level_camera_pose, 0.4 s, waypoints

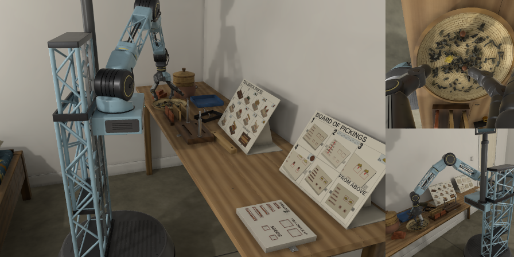R -191 674 2202, 4 100 1, 95 -4 32, 70, tips 0 -48 175, 30 122 160, 0 46 177, -30 124 157. Base. Camera 1520, 0 38 93, 100 -1 0
R452669801504600501595496532070t500500500i500500500m500500500r500500500 B500500500

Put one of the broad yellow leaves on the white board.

R452671801506600500600494507052t500510485i500503497m500490485
